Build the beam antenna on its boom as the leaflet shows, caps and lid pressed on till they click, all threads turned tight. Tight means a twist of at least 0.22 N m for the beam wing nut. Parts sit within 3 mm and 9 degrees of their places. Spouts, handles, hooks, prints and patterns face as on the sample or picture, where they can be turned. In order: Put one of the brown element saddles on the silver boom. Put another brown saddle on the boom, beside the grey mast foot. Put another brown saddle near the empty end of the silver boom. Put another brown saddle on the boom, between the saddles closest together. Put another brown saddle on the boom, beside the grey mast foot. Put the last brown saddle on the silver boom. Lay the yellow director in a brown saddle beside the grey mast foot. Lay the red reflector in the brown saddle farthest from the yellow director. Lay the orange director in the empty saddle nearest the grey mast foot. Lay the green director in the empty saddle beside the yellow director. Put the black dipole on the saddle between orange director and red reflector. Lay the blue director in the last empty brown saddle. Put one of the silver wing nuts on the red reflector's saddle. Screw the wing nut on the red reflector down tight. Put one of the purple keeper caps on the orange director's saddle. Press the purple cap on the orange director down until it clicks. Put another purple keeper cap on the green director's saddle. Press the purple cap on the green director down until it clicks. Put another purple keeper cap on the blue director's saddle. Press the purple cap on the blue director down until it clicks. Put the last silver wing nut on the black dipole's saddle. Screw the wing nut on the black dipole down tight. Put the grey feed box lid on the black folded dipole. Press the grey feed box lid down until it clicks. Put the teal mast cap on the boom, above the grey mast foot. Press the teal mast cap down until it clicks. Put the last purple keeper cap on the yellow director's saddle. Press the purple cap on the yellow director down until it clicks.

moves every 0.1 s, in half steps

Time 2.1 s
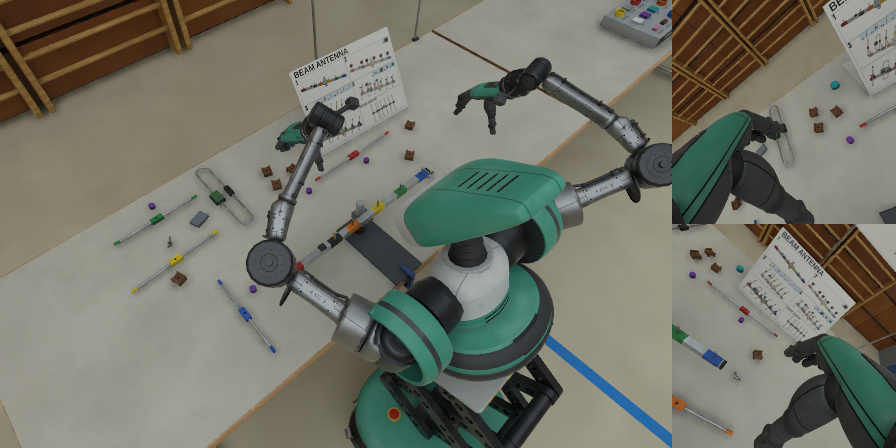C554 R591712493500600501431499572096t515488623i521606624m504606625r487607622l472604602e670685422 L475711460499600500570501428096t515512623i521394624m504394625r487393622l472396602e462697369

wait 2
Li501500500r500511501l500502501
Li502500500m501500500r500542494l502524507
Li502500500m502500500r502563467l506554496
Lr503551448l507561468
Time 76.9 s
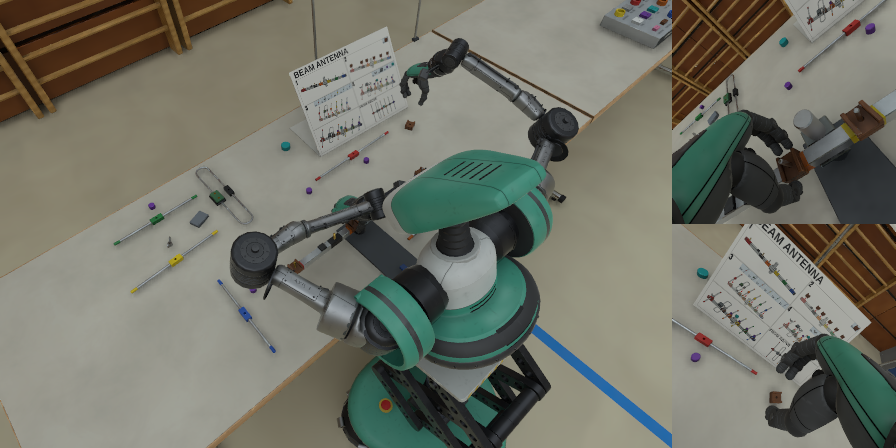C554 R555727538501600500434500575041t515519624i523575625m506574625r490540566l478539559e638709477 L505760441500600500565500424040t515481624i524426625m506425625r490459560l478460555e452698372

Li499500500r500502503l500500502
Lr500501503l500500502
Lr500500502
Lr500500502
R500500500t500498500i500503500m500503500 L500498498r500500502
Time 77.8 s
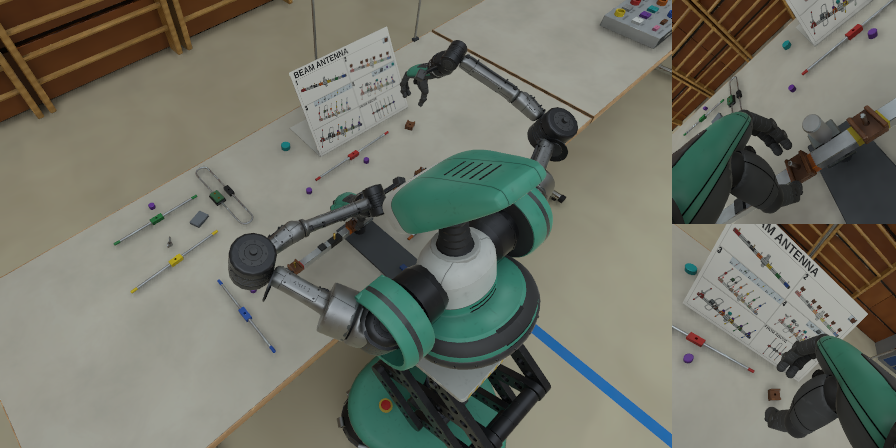C554 R555730540501600500441500580045t514517624i523577625m506577625r490540566l478539559e638709477 L503754440500600500565500424040t515481624i523426625m506425625r490460566l478460559e451697369

R509550543500546500500 L430454473
R510558551500552500500 L411468467e472504396
R512560553502556500500 L401476463e479512389
R514560555502558498500 L401478463e486516391
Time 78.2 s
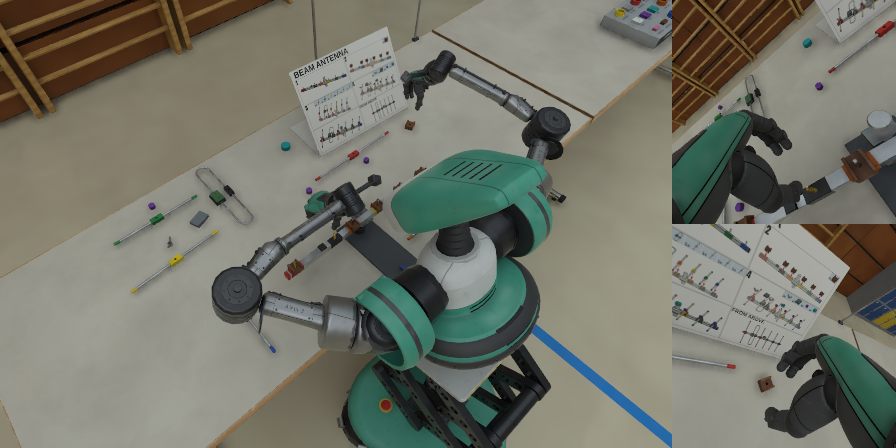C554 R557742551500600500474500596045t514517624i523577625m506577625r490540566l478539559e634711480 L485746434500600500565500424040t515481624i523426625m506425625r490460566l478460559e446697348

R514562555500558498500 L403478463500500500500
R512562555502556500500 L401476465
R512562555502556500500 L401478463
R512560553502556500500e436504523 L401478463500498500500
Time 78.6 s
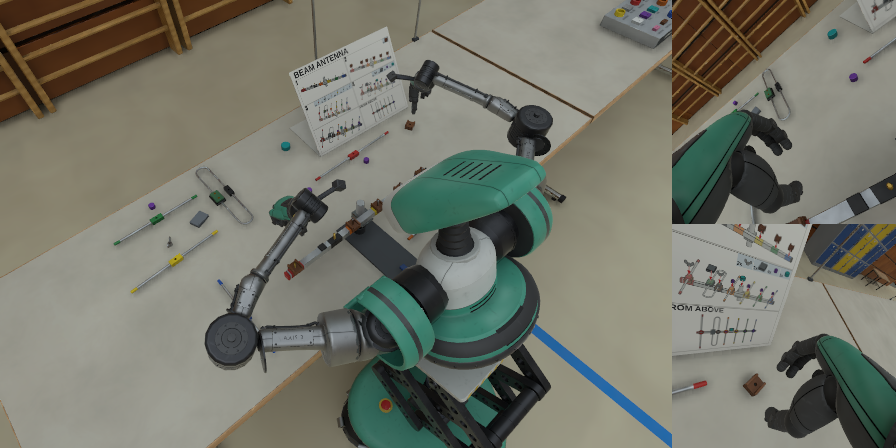C554 R560755563500600500516500599045t514517624i523577625m506577625r490540566l478539559e624713484 L464742426500600500565500424040t515481624i523426625m506425625r490460566l478460559e446703328

R511554545500548498500 L401478463
R509546535502538500500 L401476463
R506540522502522500500 L401478463
R503530510500508500500 L401478465502500502500
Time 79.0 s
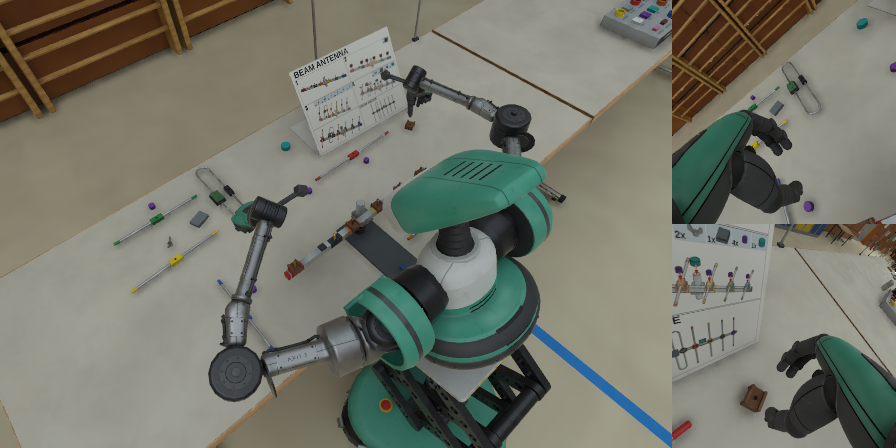C554 R562766570500600500542499591045t514517624i523577625m506577625r490540566l478539559e613715487 L442737418500600500566500425040t515481624i523426625m506425625r490460566l478460559e449707315

R500516502500502500500 L401478463
L401476463
L401476463
L403478463e503498492
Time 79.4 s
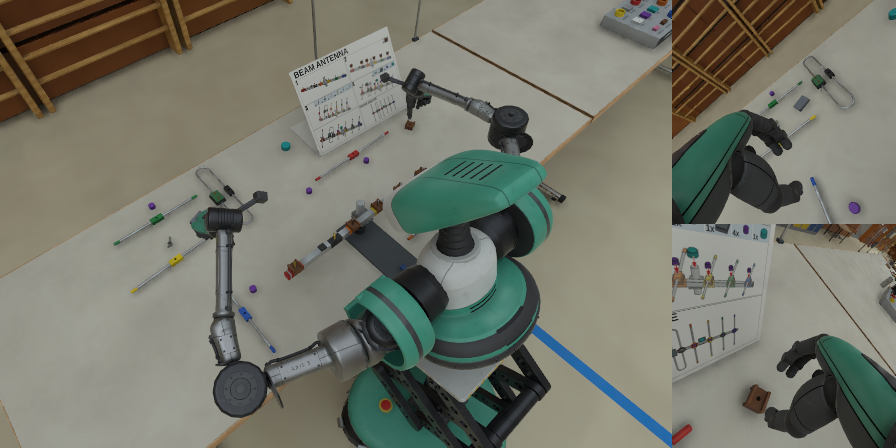C554 R562768571501600500543499590045t514517624i523577625m506577625r490540566l478539559e613715487 L421732410500600500566500425040t515481624i523426625m506425625r490460566l478460559e451709310

L407480465e500494498
L415480468500498502500e498494504
L438486477e496498506
L461490487e496498504
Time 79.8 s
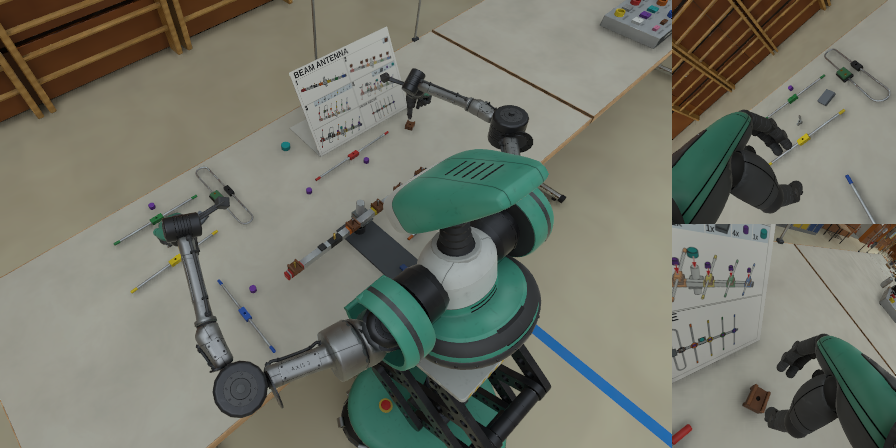C554 R562768571501600500543499590045t514517624i523577625m506577625r490540566l478539559e613715487 L403728403500600500566500425040t515481624i523426625m506425625r490460566l478460559e451708311

L484494495e498498502
L496496498e498500500
Le498500500
hold
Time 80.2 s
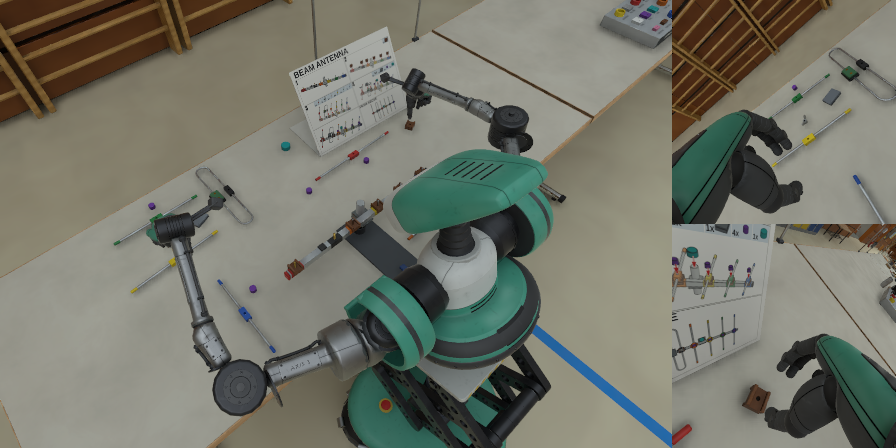C554 R562768571500600500543499590045t514517624i523577625m506577625r490540566l478539559e613715487 L401728403500600500566500425040t515481624i523426625m506425625r490460566l478460559e451708311

hold
hold
L502500498
hold
hold
L500500500
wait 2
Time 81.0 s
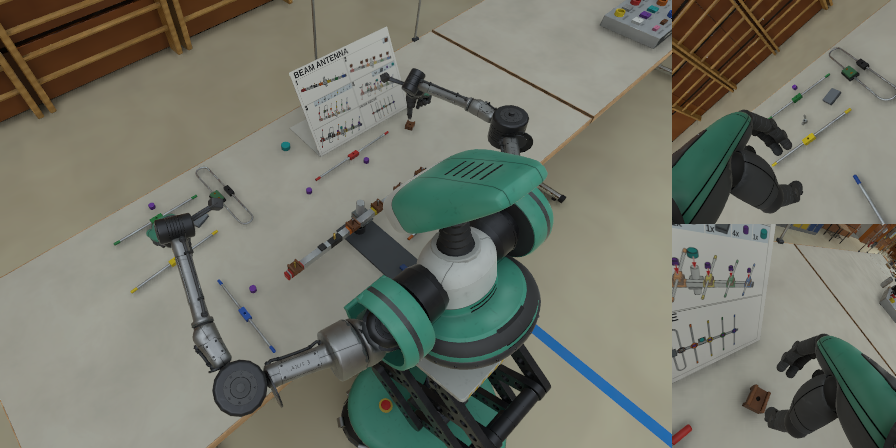C554 R562768571500600500543500590045t514517624i523577625m506577625r490540566l478539559e613715487 L401728403500600500567500425040t515481624i523426625m506425625r490460566l478460559e451708311

R500508498
R500520498500498500500
R500538496500496500500
R500550496500494500500
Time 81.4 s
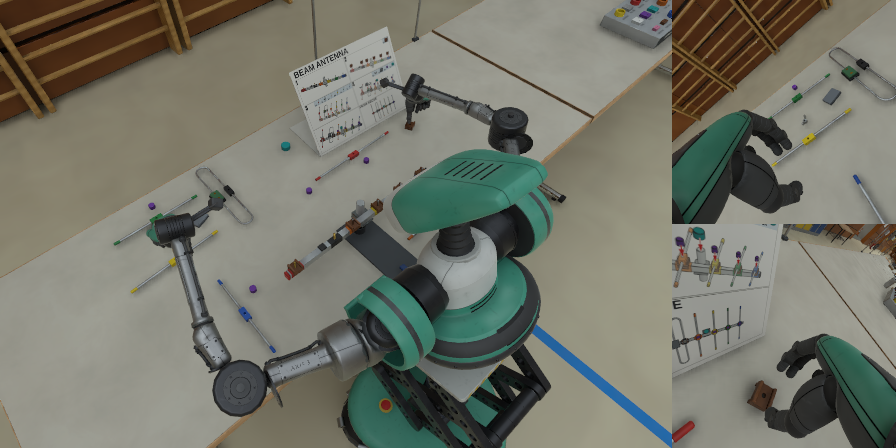C554 R562774570501600500541500591045t514517624i523577625m506577625r490540566l478539559e613717487 L401728403500600500567500425040t515481624i523426625m506425625r490460566l478460559e451708311

R500548498
R500540500t501502500i500498500m500497500
R500530500t501504500i500499500m500499500
R500522498t501510499i500497500m500496499r500501499l500500499
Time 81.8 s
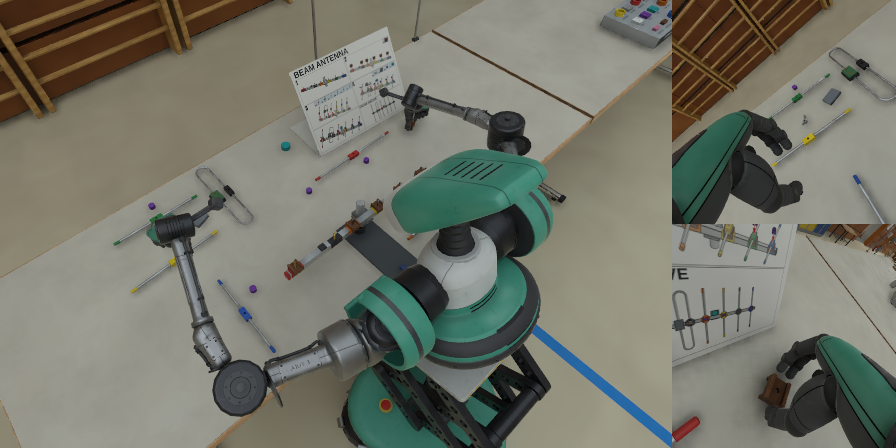C554 R562782570501600500540500592041t515519624i523576625m506576625r490540566l478539559e613720487 L401728403500600500567500425040t515481624i523426625m506425625r490460566l478460559e451708311

R502510498t500501500i500500501m500499500r500500501l501500500
Ri500499500r500500501
Rr500500501l500500501
R500500500t500502500i500496500m500498500
Rt500505500i500495500m500495500
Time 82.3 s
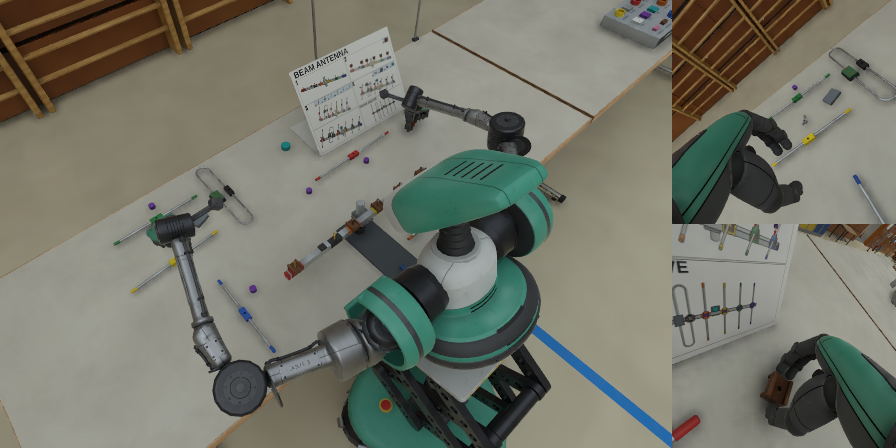C554 R562783570501600500540499592039t515520624i523574625m506574625r490540566l478539560e613720487 L401728403500600500567501425040t515481624i523426625m506425625r490460566l478460559e451708311

hold
Rt500504500i500495500m500495500
R500498500t500504500i500495500m500495500
Rt500499500i500495500m500498500
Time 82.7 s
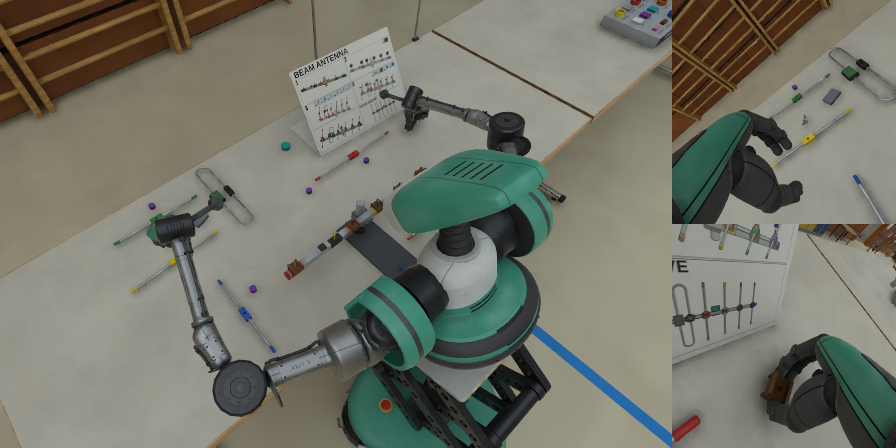C554 R562783570501600500540499592029t515524625i524569626m506569625r490540566l478539560e613720487 L401728403500600500567500425040t515481624i523426625m506425625r490460566l478460559e451708311

Rt500506498i500498499r500500499l501500499
Rt501514496i499496498m500496498r500500497l501500497
Rt502520495i499494498m500493497
Rt502517496r500500497l501500497
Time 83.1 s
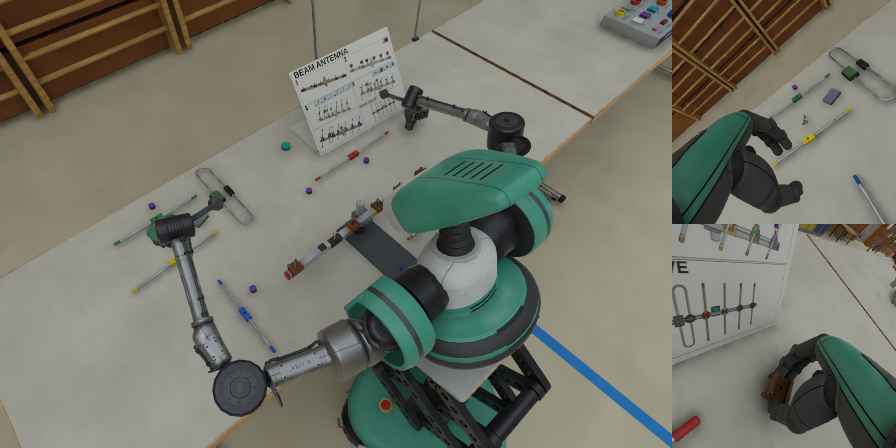C554 R562783570501600500540500592027t515526624i523569625m506569625r490540564l479539557e612720487 L401728403500600500567500425040t515481624i523426625m506425625r490460566l478460559e451708311

Ri499492498r500500497l501500498
Rt501515496i499491498r500500497l500500498
Rm499492497r500500497l500500498
R500496500
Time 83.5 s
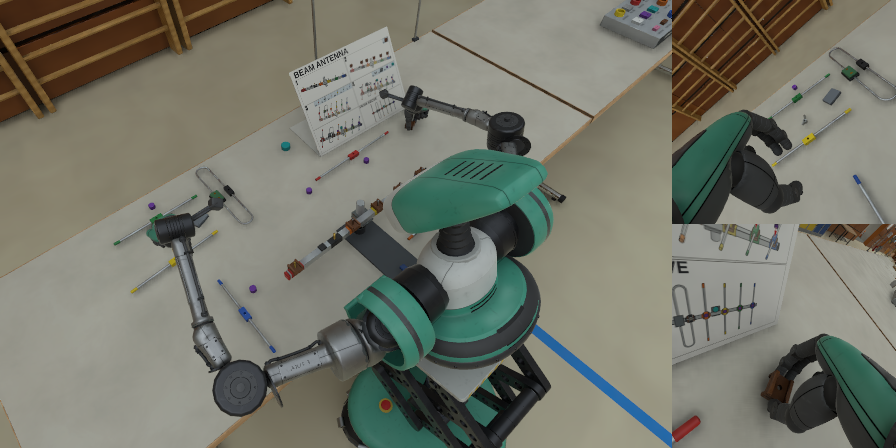C554 R562783570501600500540499592027t515527624i523569625m506569625r490540561l479540555e612720487 L401728403500600500567500425040t515481624i523426625m506425625r490460566l478460559e451708311

R500484498r500501497l500501498
R498470494500498500500
R488458473500494500500
R476452450500490500500r500501498l500501498
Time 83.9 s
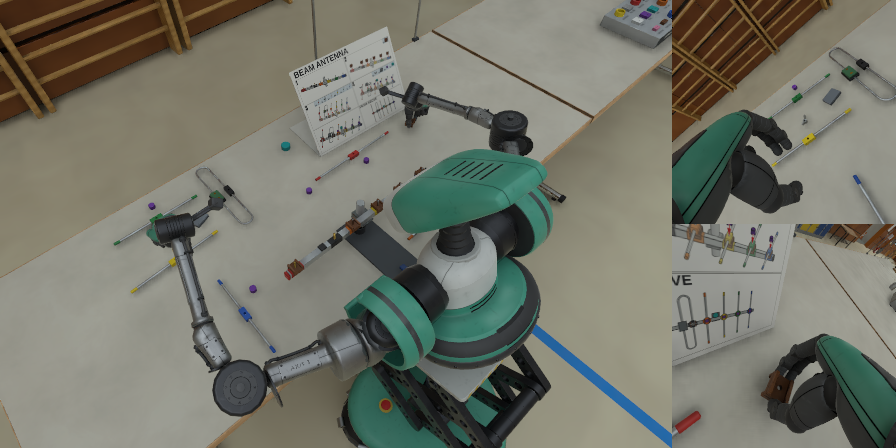C554 R561778568500600500538499592027t515527624i523569625m506568625r490541558l479540553e615719487 L401728403500600500567500425040t515481624i523426625m506425625r490460566l478460559e451708311

R464454425500484500500e536478493
R457464409500480500500e532480494
R454470401498478498500r499501499l500501499
R452470401498478498500
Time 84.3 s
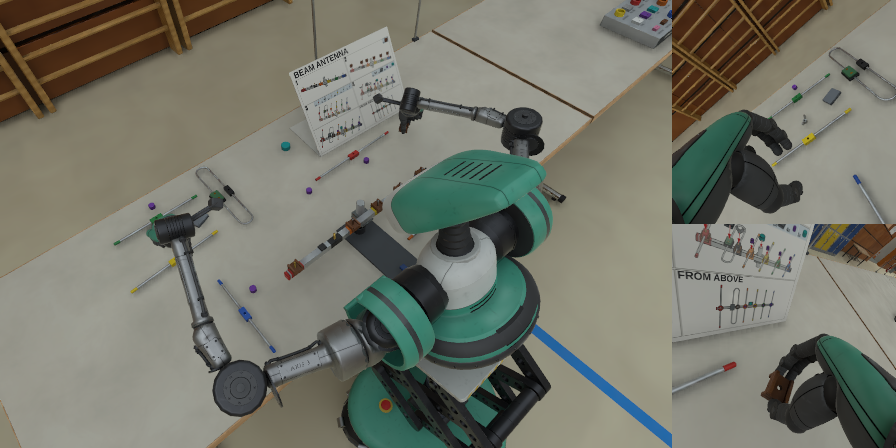C554 R552769550501600501526499597027t515527624i523569625m506568625r490542556l478542551e622715485 L401728403500600500567500425040t515481624i523426625m506425625r490460566l478460559e451708311

R452472401498478500500
R452472401498478500500
R452470401498480500500
R452470401498480500500e490486503
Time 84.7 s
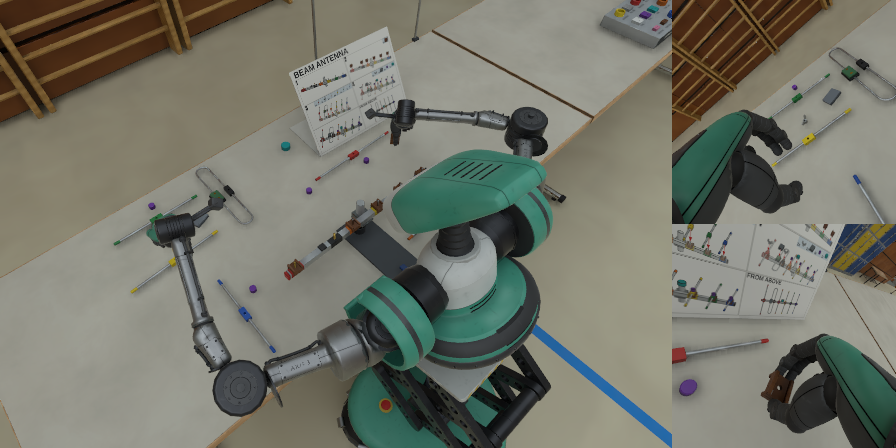C554 R542763529501600501510499599027t515527624i523569625m506568625r490542556l478542551e624714484 L401728403500600500567500425040t515481624i523426625m506425625r490460566l478460559e451708311

R450470402498478500500e484482505
R452470399498478498500 Le500498498
R452472399498478498500
R452468403498478500500
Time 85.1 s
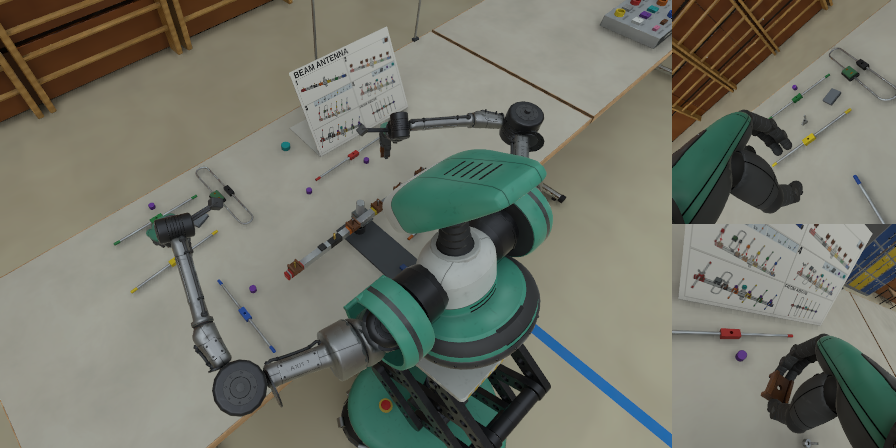C554 R532756508501600501495499600027t515527624i523569625m506568625r490542556l478542551e619710486 L401728403499600500567501425040t515481624i523426625m506425625r490460566l478460559e451708311

R452472401498478500500
R452470403500478500500
R452470403498478500500
R452470403498480500500
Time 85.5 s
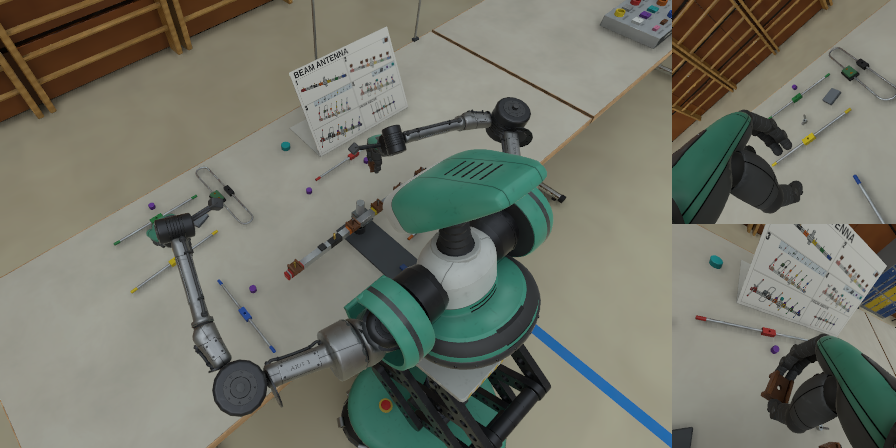C554 R521751487501600501478499598027t515527624i523569625m506568625r490542556l478542551e609708487 L401728403500600500567500425040t515481624i523426625m506425625r490460566l478460559e451708311

R452470403500480500500e432478503
R452470403500478500500e428472498
R452470403498478500500e427474494
R452470403498478500500t500515496r500501500e427462486
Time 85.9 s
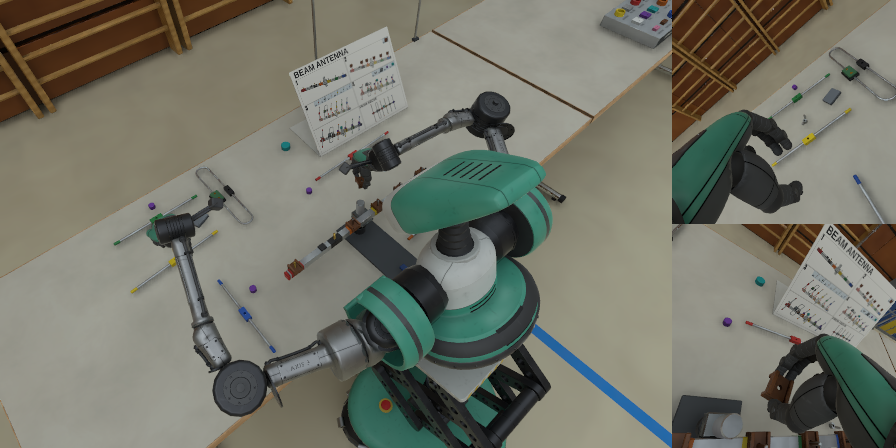C554 R511744466500600501463499593027t515527624i523569625m506568625r490542556l478542551e593703487 L401728403500600500567500425040t515481624i523426625m506425625r490460566l478460559e451708311

R454470403498480500500e424450476
R454470403500480500500e428452473
R452470403500478500500e427448463
R453472407498478500500e433452457
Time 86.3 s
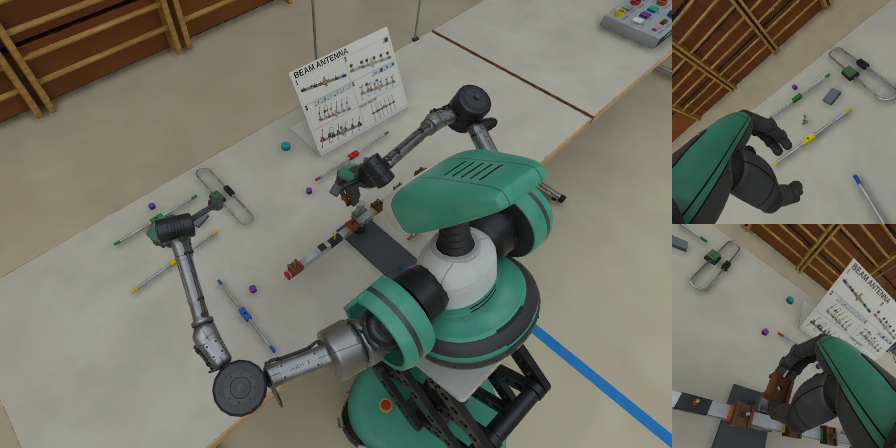C554 R501738445501600501449499586027t515526624i523568625m506569625r490543556l478542551e577692481 L401728403500600500567500425040t515481624i523426625m506425625r490460566l478460559e451708311

R459484415498480500500e437474463
R466502428498480500500e448494472
R479532456498480500500
R492562481500482500500
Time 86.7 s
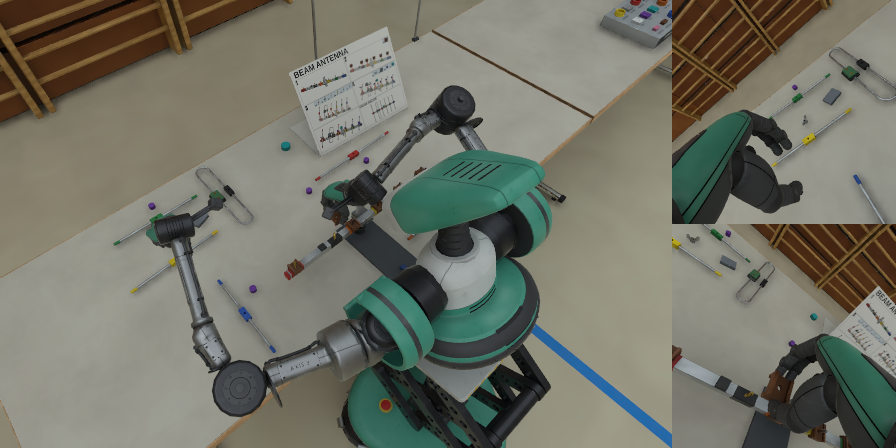C554 R494739430501600501437500578027t515526624i523568625m506569625r490543556l478542551e566689475 L401728402500600500567501425040t515481624i523426625m506425625r490460566l478460559e451708311

R500562496
R502542500498496502500
R500520500
hold
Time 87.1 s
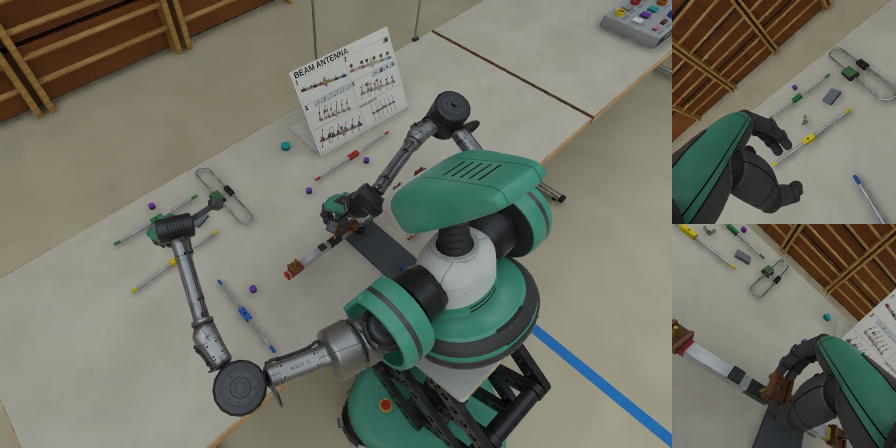C554 R493749429501600500433500574027t515526624i523568625m506569625r490543556l478542551e565694476 L401728403500600500567500425040t515481624i523426625m506425625r490460566l478460559e451708311

hold
hold
hold
R496506502500502500500
R492512505500504500500
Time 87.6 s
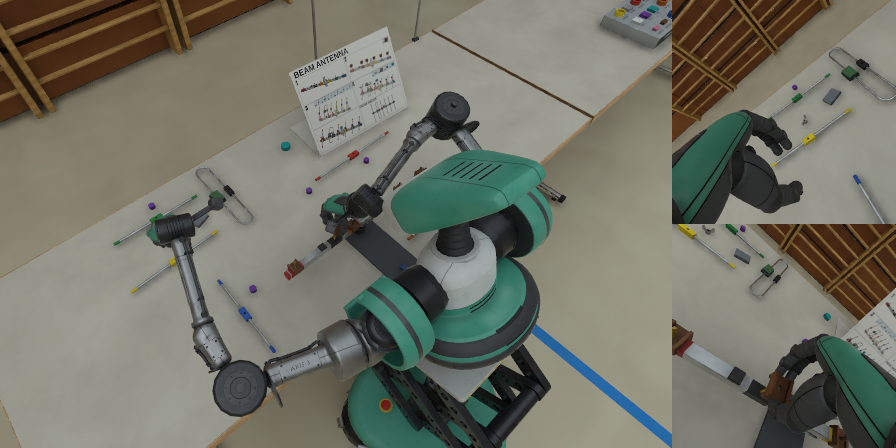C554 R493750429501600500434500575027t515526624i523568625m506569625r490543556l478542551e565694476 L401728403500600500567501425040t515481624i523426625m506425625r490460566l478460559e451708311

R492518503
R496522500
R500522500
R502518500
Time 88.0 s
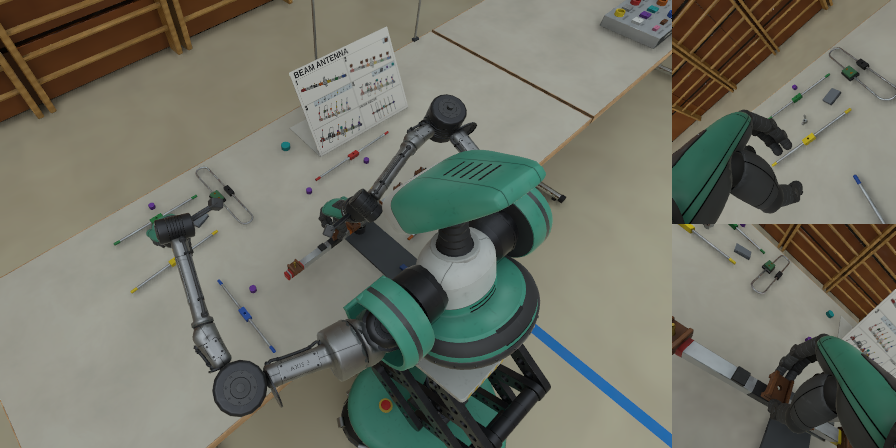C554 R492754430501600500434500576027t515526624i523568625m506569625r490543556l478542551e564697476 L401728403500600500567500425040t515481624i523426625m506425625r490460566l478460559e451708311

hold
hold
hold
R500510500e500494498
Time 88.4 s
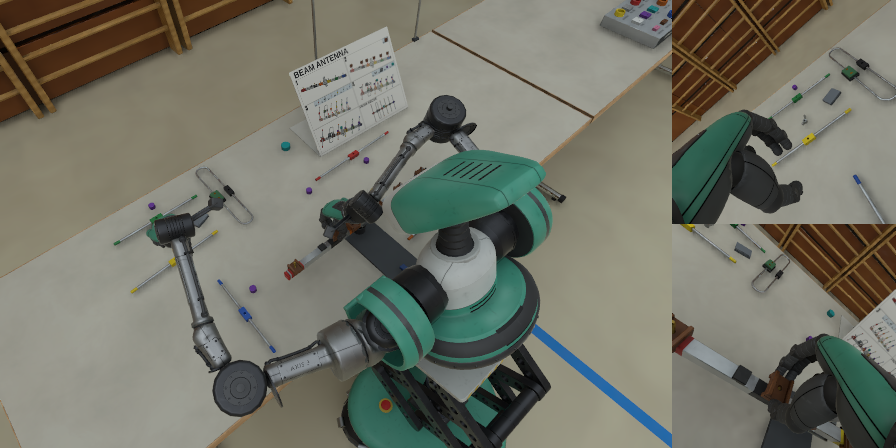C554 R492755430500600500434500576027t515526624i523568625m506569625r490543556l478542551e564697476 L401728403500600500567501425040t515481624i523426625m506425625r490460566l478460559e451708311

R500520500e496500496
R502524500
R502524500t501512497i499494498m500494498
R500514500t500504499i500498499m500498499
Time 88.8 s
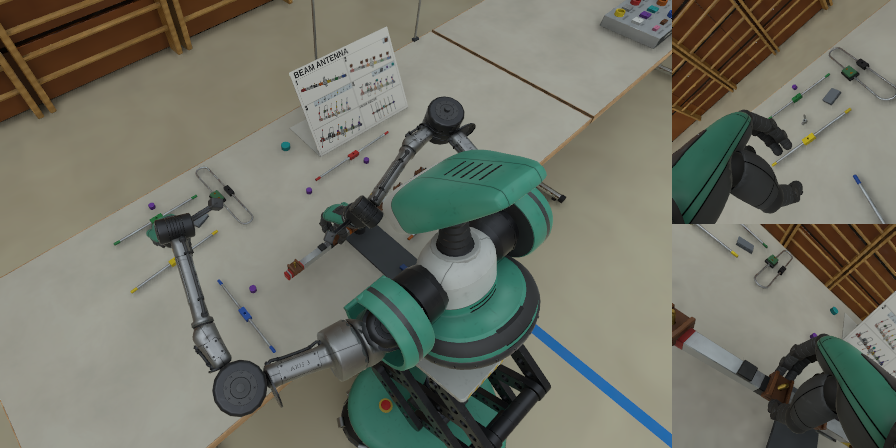C554 R492760430501600500434500576027t515526624i523568625m506569625r490543556l478542551e563698476 L401728403500600500567500425040t515481624i523426625m506425625r490460566l478460559e451708311

R500504500t500499500i500501500m500501500
Rt500499500i500501500m500501500
Rt500499500i500502500m500502500
Rt500498500i500503500m500502500
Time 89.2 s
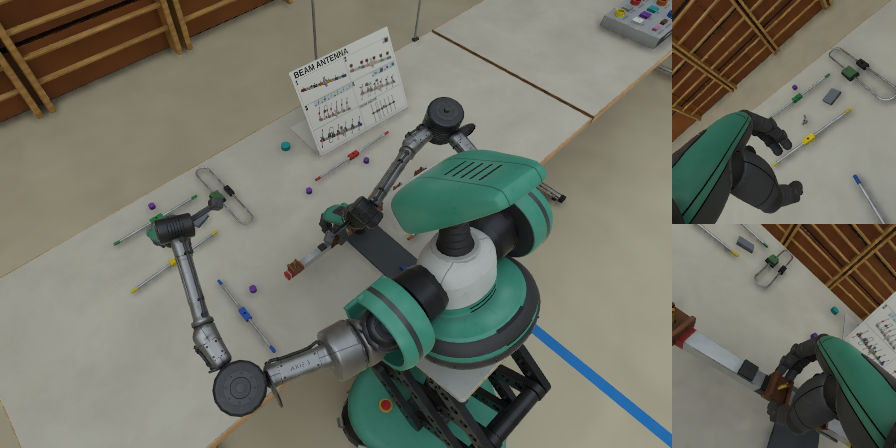C554 R492760430500600500434500576031t514524624i523570625m506571625r490543556l478542551e563699476 L401728403500600500567501425040t515481624i523426625m506425625r490460566l478460559e451708311

Rt500496500i500504500m500504500
Ri500502500m500502500
Ri500501500m500502500r500499502l500499501
Ri500501500r500498506l500499504
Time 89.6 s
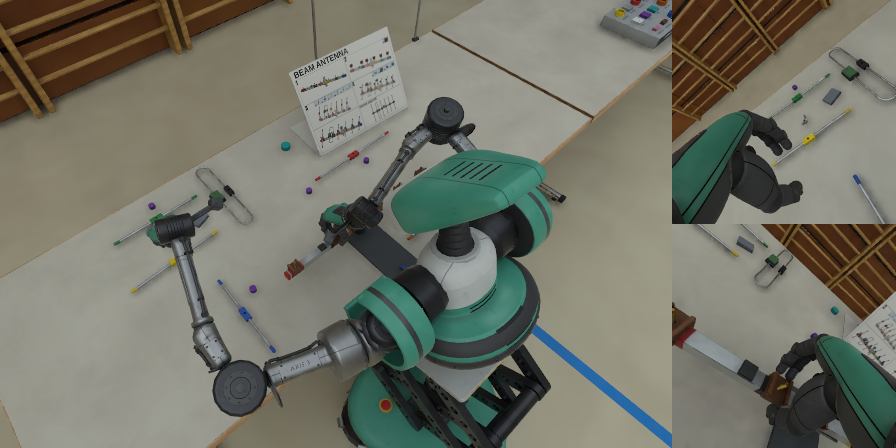C554 R492760430500600500434500576038t514521624i523573625m506574625r490542557l478542551e563699476 L401728403500600500567501425040t515481624i523426625m506425625r490460566l478460559e451708311

Rt501499500r500499505l500498504
Rr500497504l501498506
Rr500498504
Rl501499504
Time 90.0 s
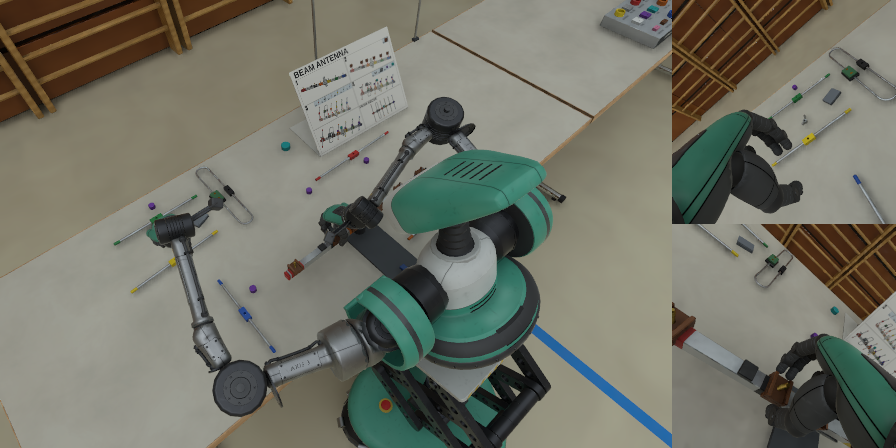C554 R492760430500600500434500576039t515520624i523574625m506574625r490539563l478539558e563699476 L401728403500600500567500425040t515481624i523426625m506425625r490460566l478460559e451708311

hold
R500498500r500501501 L500500500t500497500i500503500m500502500
R500486500r500501501 L494508504i500501500m500501500
R500470500r500501501 L489518511t500492499i500504499m500504499r500500499l501500499
R500444500 L476532522500498500500t500501500i501500500m500501500r499500500l501501500
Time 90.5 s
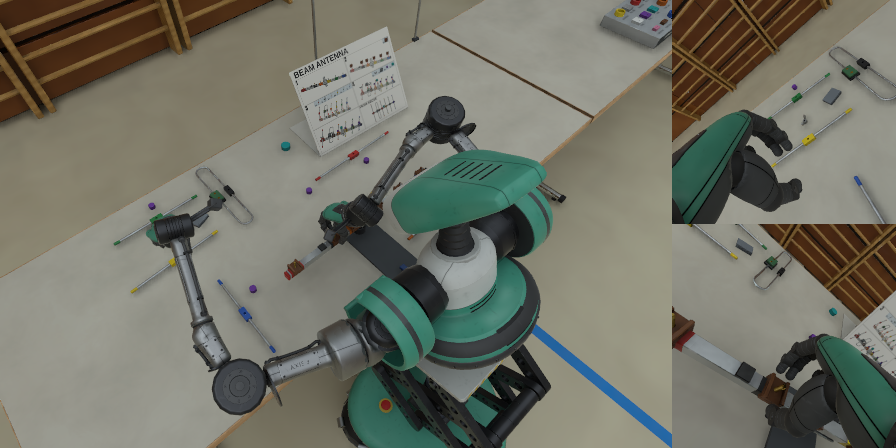C554 R492757430500600500434500576039t515520624i523574625m506574625r490540565l479539559e564697476 L400730404500600500566500425035t515477624i523428625m506427625r490460566l478460559e450708312

R502428504 L464548533500496500500t500495499i500503499m500503499r500500499l501500500e486496529
R512438521 L457562541500496500500t500501501i500501501m500501501r500500501l500500501e485496539
R525460544 L451566546t500497500i500501500m500501500r500499500e484500547
R541476569 L450568548500496502500t501491498i500504499m500504499r500499498l500500498e484506551
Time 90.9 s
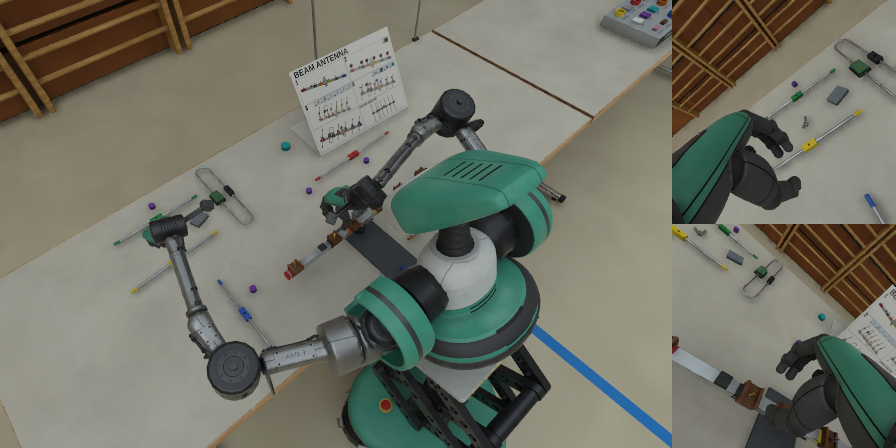C554 R495745434500600500435500576039t515520624i523574625m506574625r490540566l479539559e570693478 L391742412500600500568500427031t515475624i524430625m506429625r490460566l479461560e447708320

R551482586e597504537 L450568548500496502500t500501500i500499500m500501500r500500501l500501500e486508555
R553484594e607510532 L451570546500496502500i500499501r500500501e485512563
R553482594e608514524 L451568546502496502500i500498501m500498501l500500501e487514567
R555484592e607520514 L455566540502496502500
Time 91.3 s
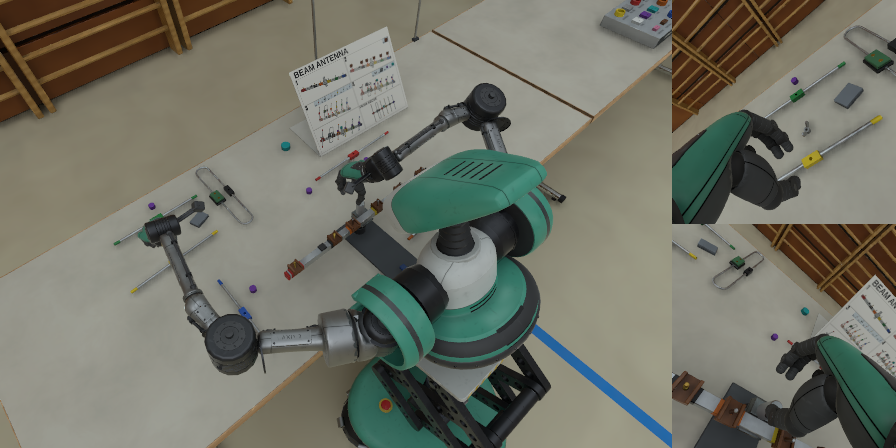C554 R506741454500600500435500576039t515520624i523574625m506574625r490540566l479539559e592695485 L380757422500600500570500429030t515475624i524430626m506430625r490460566l478461559e444710334

R553484592e605522506 L462560533500496502500
R553484592e596522499 L477546520t500501500
R553484592e592522493 L493530509
R555482592e587522487 L498512500
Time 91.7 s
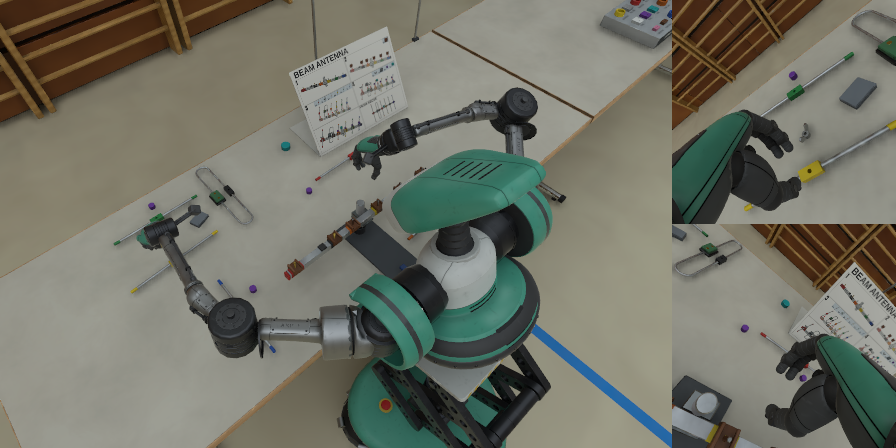C554 R517738474501600500434501576039t515520624i523574625m506574625r490540566l479539559e614700485 L375767427500600500571500430032t515476624i524430626m506430625r490459566l478461559e443713342

R555482592502498500500e579522484
R553484594e569520481 L500500500
R551484594500500500500
R551482594
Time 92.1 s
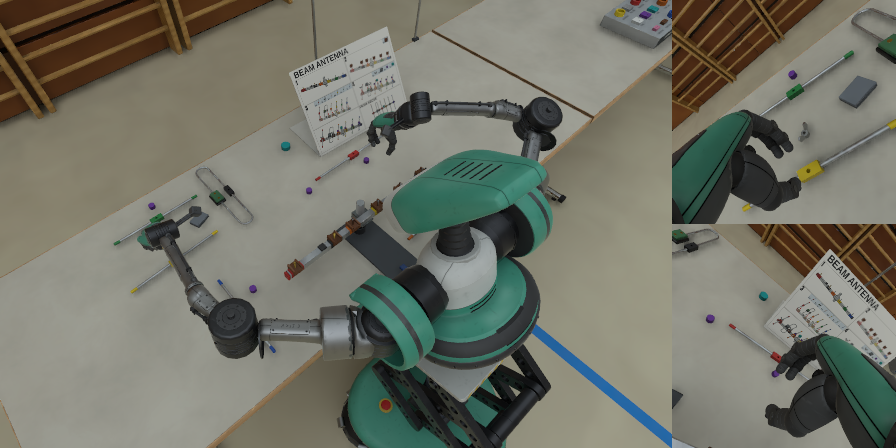C554 R529734495501600500434500575039t515520624i523574625m506574625r490540566l479539559e629705481 L375768427500600500571500430032t515477624i524430626m506430625r490459566l478461559e443714342

R553484592
R555484592
R553484594
R553484594
